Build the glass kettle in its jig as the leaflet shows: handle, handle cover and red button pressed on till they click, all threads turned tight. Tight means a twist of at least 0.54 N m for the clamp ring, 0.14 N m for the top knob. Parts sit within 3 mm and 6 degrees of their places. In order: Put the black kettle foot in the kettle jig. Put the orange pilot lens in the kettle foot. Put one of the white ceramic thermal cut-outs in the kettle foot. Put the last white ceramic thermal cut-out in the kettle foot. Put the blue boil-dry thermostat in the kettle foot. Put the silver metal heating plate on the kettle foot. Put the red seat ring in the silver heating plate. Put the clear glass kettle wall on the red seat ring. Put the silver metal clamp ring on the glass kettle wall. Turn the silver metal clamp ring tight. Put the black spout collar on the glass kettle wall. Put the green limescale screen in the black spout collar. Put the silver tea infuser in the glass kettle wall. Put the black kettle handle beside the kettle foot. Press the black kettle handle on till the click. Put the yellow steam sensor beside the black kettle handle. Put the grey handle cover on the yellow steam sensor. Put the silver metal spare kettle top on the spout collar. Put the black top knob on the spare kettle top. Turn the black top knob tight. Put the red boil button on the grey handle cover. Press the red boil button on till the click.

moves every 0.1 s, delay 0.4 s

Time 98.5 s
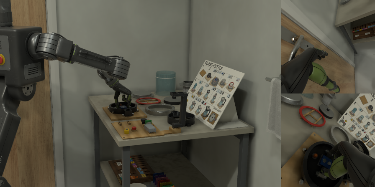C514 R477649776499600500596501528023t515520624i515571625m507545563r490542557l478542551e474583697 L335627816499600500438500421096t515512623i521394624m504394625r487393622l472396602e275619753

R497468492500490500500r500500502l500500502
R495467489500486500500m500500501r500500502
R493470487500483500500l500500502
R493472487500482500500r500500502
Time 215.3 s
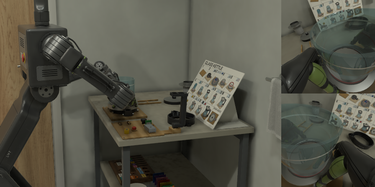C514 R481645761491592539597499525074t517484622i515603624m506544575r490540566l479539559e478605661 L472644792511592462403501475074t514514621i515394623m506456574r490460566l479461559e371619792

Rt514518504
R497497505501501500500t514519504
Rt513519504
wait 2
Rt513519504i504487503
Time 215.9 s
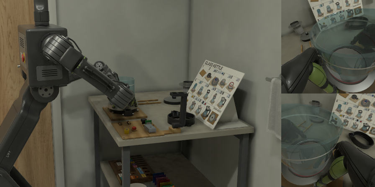C514 R481645761491592539597499525073t517486622i515604624m506544575r490540566l479539559e478605661 L472644792511592462403501475073t513514621i515394623m506456574r490460566l479461559e371619792

hold
Rt512520505
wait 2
Rt512521505
hold
Rt512521505
Ri504486504
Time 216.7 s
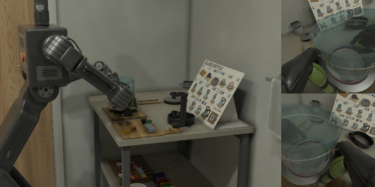C514 R480645761491592539597499524073t516486622i515605623m506544575r490540566l479539559e478605661 L472644792511592462403501475073t513514621i515394623m506456574r490460566l479461559e371619792

Rt512522505
hold
Li503515504
Rt511522505
Rt511522504
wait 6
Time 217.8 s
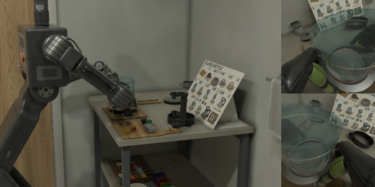C514 R480645761491592539597500524072t515488623i515606623m506544575r490540566l479539559e478605661 L472644792511592462403501475073t513514621i515394623m506456574r490460566l479461559e371619792

Ri505486504
hold
Rt512520505
hold
Rt511520505
hold
R499498505 L500499494
R502498505501499499500 L501499493499500500500
R504498504501498499500 L502499493499499500500
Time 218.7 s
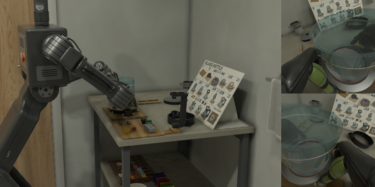C514 R480645761491592539597499524072t515488623i515605624m506544575r490540566l479539559e478605661 L472644792511592462403501475073t514514621i515394623m506456574r490460566l479461559e371619792

R504498504501498500500 L503499492
R504498502t510522505 L503499494499500500500
R504498500 L502499497i504514504
R504498499t509523505 L501499497t507494502
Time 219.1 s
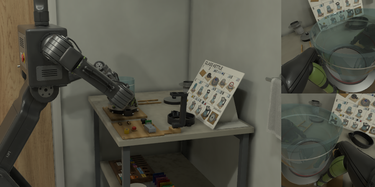C514 R481645761491592539597499525072t515487623i516605624m506544575r490540566l479539559e478605661 L472644792511592462403501474074t513514621i515394623m506456574r490460566l479461559e371619792

R503498500501500499500t507523504 L501499497
R503497501i502489503
Rt505523504i501489502 Lt506493502
Rt504523504 Lt506492502
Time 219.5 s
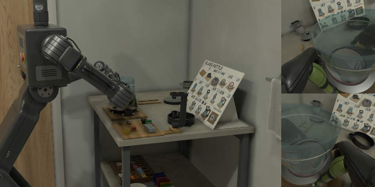C514 R481645760490592539596500527071t518487623i517603625m506544575r490540566l479539559e479605660 L473644792511592462404501473074t513514621i515395624m506456574r490460566l479461559e372619791

Rt503523504i500489502 Li502513503
Rt502523504
Li501513503
Rt502522505i501489503
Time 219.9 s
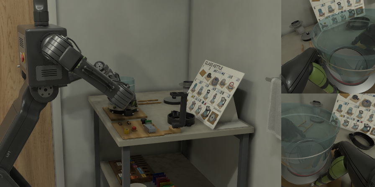C514 R481645760490591539596499527071t519487623i518603625m506544575r490540566l479539559e479605659 L473644792511592462404501473074t514515621i516396624m506456574r490460566l479461559e372619792

Rt502522505i501489503 Lt505493502
Rt502522505 Li501513503
Rt502522504
Li501513503
Rt505516503i500492501
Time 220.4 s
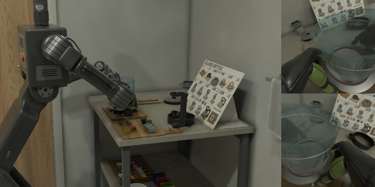C514 R482645760490591539596499527070t517488623i516602625m506544575r490540566l479539559e479605659 L473644792511592462404501474074t514515621i516396624m506456574r490460566l479461559e372619792

Rt507514503
Rt507513502
Rt508512503
Rt508511503
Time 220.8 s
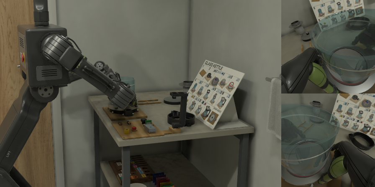C514 R482645760490591539596499527063t512494624i516599626m506544575r490540566l479539559e479605659 L473644792511592462404501474074t513515621i516396624m506456574r490460566l479461559e372619792

Rt509510503i501493502
Rt509510503
Rt509509502 Lt506493501i501512503
Rt510508502i502494501
Rt510507502i502495501
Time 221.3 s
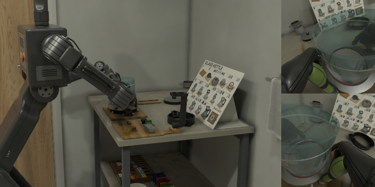C514 R482645760490591539596499527063t513493624i515598625m506544575r490540566l479539559e479605659 L473644792511592462404501474074t513515621i516396624m506456574r490460566l479461559e372619792

Lt506493502i501513503
Rt510506501i501496501
Rt510506501 Lt506492502
Rt510505501
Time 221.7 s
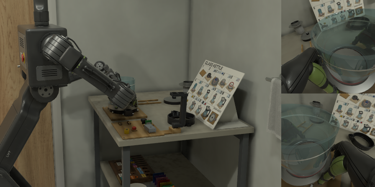C514 R482645760490591539596499527063t513492624i515597626m506544575r490540566l479539559e479605659 L473644792511592462404501474074t513515621i515396624m506456574r490460566l479461559e372619792

Lt506491503
Rt510505502
Rt510504502i500497501
Lt506492502
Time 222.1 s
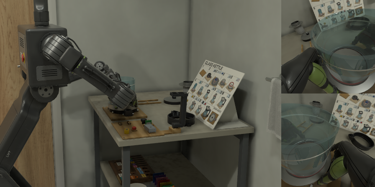C514 R483645760490592539596498527064t514491624i516597626m506544575r490540566l479539559e479605659 L473644792511592462404501474074t513515621i515396624m506456574r490460566l479461559e372619792

Rt510504501i500498500
Rt511503501
Ri501499500
Rt511502501i501500500
hold
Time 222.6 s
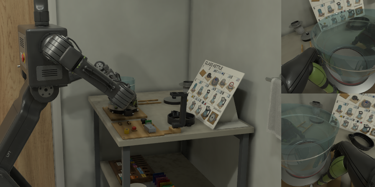C514 R483645760491592539596498527065t514490624i516597626m506544575r490540566l479539559e479605659 L473644792511592462404501474074t513515621i515396624m506456574r490460566l479461559e372619792

Rt511502500
Rt511501500i500499500
Lt506494501
Rt510500500
Ri500498500 Lt506493502
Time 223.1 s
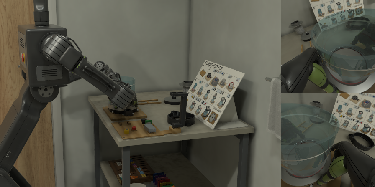C514 R483645760490592539596498527066t515490624i516598626m506544575r490540566l479539559e479605659 L473644792511592462403501474073t513515621i515396624m506456574r490460566l479461559e372619792

Ri500498501
hold
Ri500498501 Lt506492502
Rt509501500 Li502512503
hold
Ri501499500
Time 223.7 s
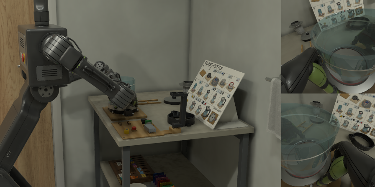C514 R483645760491592539596498527067t516488623i515597626m506544575r490540566l479539559e479605659 L473644792511592462404501474074t513515621i515396624m506456574r490460566l479461559e372619792

Ri501500500
hold
Rt509503501
hold
Rt508503501i501500500
hold
Rt508503500
Li501513503
hold
Rt509502501i500500499
Rt510502500i500499500
hold
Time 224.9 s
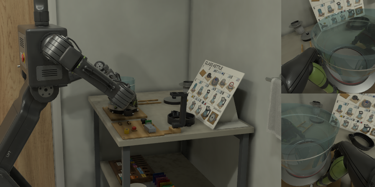C514 R483645760490592539596498527067t516488623i516598626m506544575r490540566l479539559e479605659 L473644792511592462404501474073t513514621i516396624m506456574r490460566l479461559e372619792

Rt508503501
Ri500498501
hold
Rt510502501i501497501
Rt509502500
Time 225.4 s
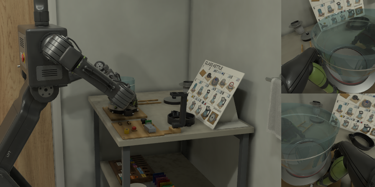C514 R482645760490592539596498527067t516489623i515598625m506544575r490540566l479539559e479605659 L473644792511592462403501474073t513514621i515396624m506456574r490460566l479461559e372619792

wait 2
Rt509503500i500499500
hold
Rt508502500
Rt507502500
Rt504502501 Lt505494501
Rt503503501i501498501
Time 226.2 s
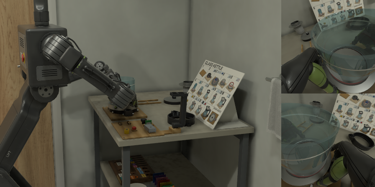C514 R482645760490592539596498527066t516489622i515598626m506544575r490540566l479539559e479605659 L473644792511592462403501474073t513514621i515396624m506456574r490460566l479461559e372619792

Rt503503501 Lt505493502
Lt506493502
Rt507502500
Rt506502500
Rt505502500i502499500
Rt506502500
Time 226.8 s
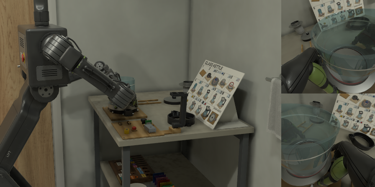C514 R482645760490591539596498527066t514490623i515598626m506544575r490540566l479539559e479605659 L473644792511592462404501474074t513515621i515396624m506456574r490460566l479461559e372619792

Rt505502501i502500500
Rt505503501
Ri501499500
Rt505503501
Rt505502500
Ri501498501
Ri501497501
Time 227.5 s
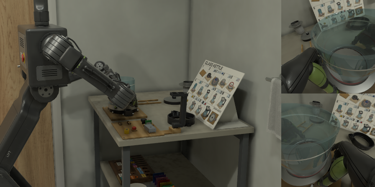C514 R482645760490591539596499527066t514490622i516599625m506544575r490540566l479539559e479605659 L473644792511592462404501474073t513515621i515396624m506456574r490460566l479461559e372619792

Rt505502501i501496501
Ri501496501
Rt505503501i501496501
Rt505503501
Rt505502500i501496501
hold
hold
hold
Ri501495501
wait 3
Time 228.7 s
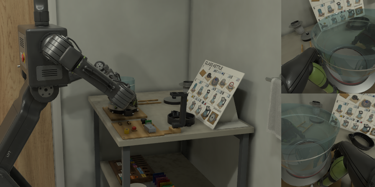C514 R482645760491591539596498527066t514489622i515597626m506544575r490540566l479539559e479605659 L473644792511592462404501474073t513514621i515396624m506456574r490460566l479461559e372619792

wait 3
R497497500501501501500 L499498496500501500500
R495497499501502501500 L498498496
R496497496 L497498499499501500500
R498497493500501500500i501494502 L497498503
R500497489 L496497508
R502497486i501496501e505497488 L496496511t503496501
R504494482t498498501i500504499e507495484 L495493515
R505489480t497497501i499511497e507494483 L495488517t498503501i500497500
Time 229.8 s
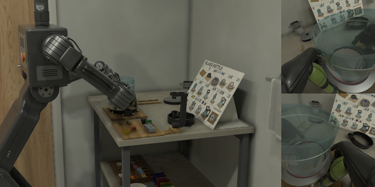C514 R482645759491591540597499525065t514490622i516597626m506544575r490540566l479539559e478606659 L473644792511592461403501475072t514514621i515397624m506456574r490460566l479461559e371619792

R504484486i499513497e507493489 L497482512502501500500t497504500i499489498
R501480495t498499500 L500476505504502500500t497503500i499487497
R500473499 L503466502509504501500
R499466499 L504457502514506503500
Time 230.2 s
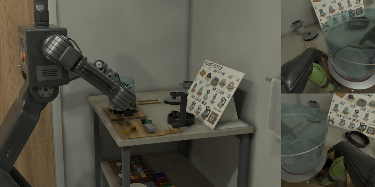C514 R482644754491591540597499525062t519491623i517593627m506544575r490540566l479539559e480605654 L471643797511591461403501475061t519508623i516408627m506456574r490460566l479461559e371617794

R500462498 L505452503517507503500
R500460498e511482508 L505451503517507503500
R500459499e511480509 L505452503517507503500
R499459499e510481510 L504455502515507503500
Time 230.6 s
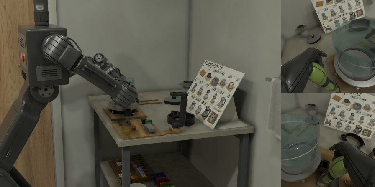C514 R483635751491591540597499524071t515488623i516604624m506544575r490540566l479539559e483602652 L471633801509594467402502479071t516512623i516396624m506456574r490460566l479461559e373613799

R499461499 L502465501510505502500
R499465499 L501476500505502501500
R499472499 L500487499
R500481498
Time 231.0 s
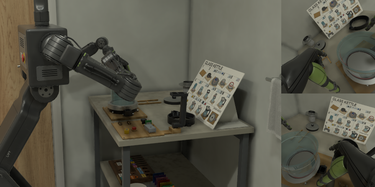C514 R484619751491591540597499524071t515488623i516604624m506544575r490540566l479539559e487595655 L473613804502600490401501489072t516512623i515395624m506456574r490460566l479461559e382603808

R500490498
R499496498500499500500
R499499499
L499498499
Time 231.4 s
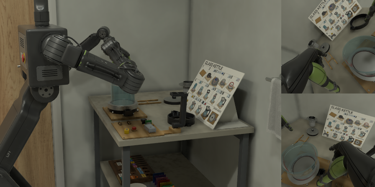C514 R483604751491591540597499524071t515488623i516604624m506544575r490540566l479539559e489588659 L474602805500600500400500493072t516512623i515395624m506456574r490460566l479461559e388597811

hold
hold
R500499499
L500498498
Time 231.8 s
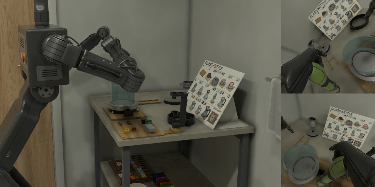C514 R483602751490591540597499525071t515488623i516604624m506544575r490540566l479539559e490587659 L474602804500600500400500493072t516512623i515395624m506456574r490460566l479461559e389597811

hold
R500499498
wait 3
Ri501502499m500501511r500499505l500500501
Ri503502500m499510532r499501524l501498514
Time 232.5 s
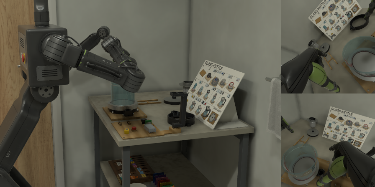C514 R484602751490591540597499525071t515488623i516604624m506544575r490540566l479539559e490587659 L474602804500600500400500493072t516512623i515395624m506456574r490460566l479461559e389597811

Ri505502500m498539547r497526550l499510538
Ri504503499m498559538r497557550l494541547
Rm499545520r498558532l491562530
Rm500527503r500540508l494553508
Rm500512500r500520498l499528495
Rr500511498l501510496
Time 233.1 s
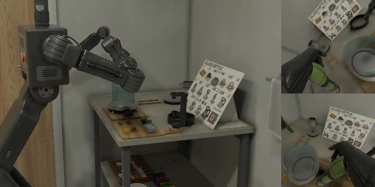C514 R484602751490591540597499525076t515488623i518605624m505553606r489540591l480537575e490587659 L474602804500600500400500493072t516512623i515395624m506456574r490460566l479461559e389597811

Rl500506497 B499502504
B497509516
B494515527
B494515528
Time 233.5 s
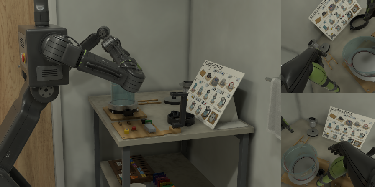C514 R484602751490591540597499525096t515488623i520602625m504602626r488600623l472599605e490587659 L474602804500600500400500493072t516512623i515395624m506456574r490460566l479461559e389597811

B496509516
hold
hold
hold
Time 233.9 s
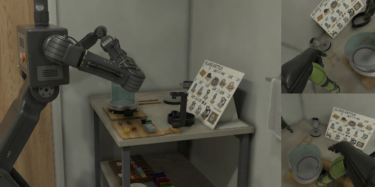C514 R480602756488591540596499529096t515488623i520602625m504606626r487607622l472604602e489587666 L467602809499600500401500489072t516512623i515395624m506456574r490460566l479461559e381597813

hold
hold
hold
hold
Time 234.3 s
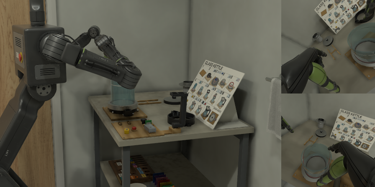C514 R474602762488591539595499532096t515488623i520602625m504606626r487607622l472604602e488587670 L461602814500600500401500486072t516512623i515395624m506456574r490460566l479461559e376597815

hold
hold
R508499495499501500500t500504501i501498500m500495499r500495500l500497502
R517499493498503499500t500511502i501491500m500488500r500488500l500491505
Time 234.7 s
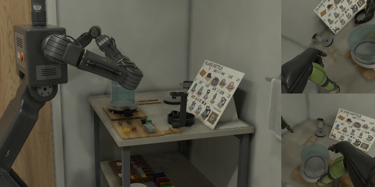C514 R475602762488591539595499532096t515488623i520602625m504606626r487607622l472604602e488587670 L461602814500600500401500486072t516512623i515395624m506456574r490460566l479461559e376597815

R529499490496505499500t500516501r500488500
R538501487495506499500t500513500i500494498m500488500r500489500l501491504
R544505484494506498500t500510500i500493499m500488500r500488500l501491503
R548509483494507498500t500511500i500489500m500488500r500488500l500491502
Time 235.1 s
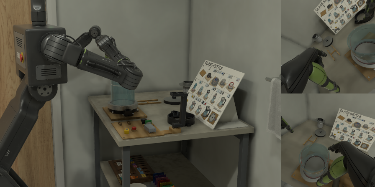C514 R476602761488592538595499531096t515489623i521601626m504605626r487606622l472604603e488587670 L462602814500600500401500486072t516512623i515395624m506456574r490460566l479461559e376597815

R548512483494508498500t500514500i500487500m500488500r500488500l500486501e505493486
R547515484494508498500i500488500m500488500r500488500l500487500 L499499499
R547516484494507498500t500510500i500488500m500488500r500488500l500488500
R547517484494507498500t500509500i500488500m500488500r500488500l500489500
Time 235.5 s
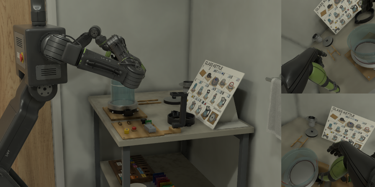C514 R492603756493594532597499524070t515505624i521591625m504590625r487590622l473592608e490585665 L461602814500600500401500486072t516512623i515395624m506456574r490460566l479461559e376597815

R547517484494508498500t500509500i500495500m500494500r500495500l500495500
R547517484494508498500t500503500i500495500m500495500r500495500l500496500
R547517484494507498500t500501500i500499500m500499500r500498500
R546516484494507497500t500503499i500496499m500497499e501495507
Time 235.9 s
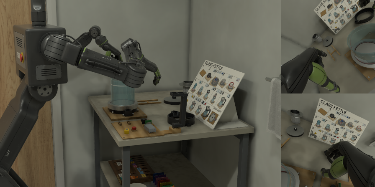C514 R513610749498597524599499513042t515518625i521575625m504575626r487575622l473576609e492583659 L461602814500600500401500486072t516512623i515395624m506456574r490460566l479461559e376597815

R547516485494507497500t500501500i500499500m500499500e501493511
R547516485494507497500t500505499i500497500m500498500
R547517484494508498500t500508498i500496499m500498499
R545517486494508498500t500501500i500501500m500501500
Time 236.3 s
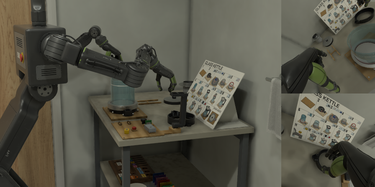C514 R534618742502599515600498502027t515525625i521568626m504567626r487567622l472570609e492582659 L461602814500600500401500486072t516512623i515395624m506456574r490460566l479461559e376597815

R537518488495506498500t500498501i500502500m500501500
R526521491497504498500
R514524495
R505526498500501499500t500499500
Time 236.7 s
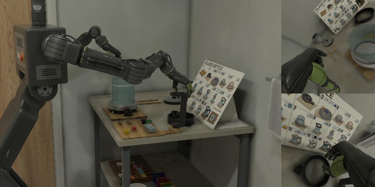C514 R554625735506600505599494491020t515530624i521564625m504565625r487567622l472569609e492580666 L461602814500600500401500486072t516512623i515395624m506456574r490460566l479461559e376597815

R500523499
R498518499
R498509499
hold
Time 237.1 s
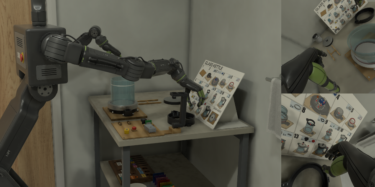C514 R567634731508600499599492485023t515528625i521566625m504566625r487567622l472569609e489580676 L461602814500600500401500486072t516512623i515395624m506456574r490460566l479461559e376597815

hold
R499499498
hold
hold
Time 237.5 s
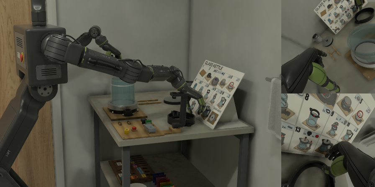C514 R567643731508600499599492485024t515527624i521566625m504566625r487567622l472569609e487582679 L461602814500600500401500486072t516512623i515395624m506456574r490460566l479461559e376597815

hold
hold
R498498499
hold
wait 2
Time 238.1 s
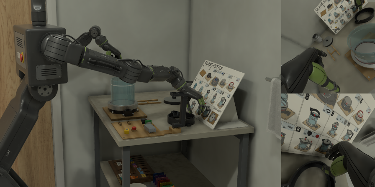C514 R567643731508600499599492485024t515527624i521566625m504566625r487567622l472569609e486582680 L461602814500600500401500486072t516512623i515395624m506456574r490460566l479461559e376597815

R499506497
R498513496
R498516497
R499514497
R498508499500500499500
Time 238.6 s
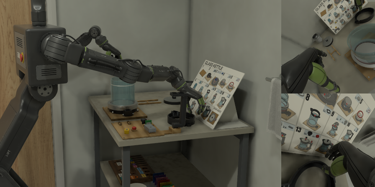C514 R567643731508600499599492485024t515527624i521566625m504566625r487567622l472569609e487582679 L461602814500600500401500486072t516512623i515395624m506456574r490460566l479461559e376597815

hold
hold
Rt500505500i500496500m500495500r500495500l500495500
hold
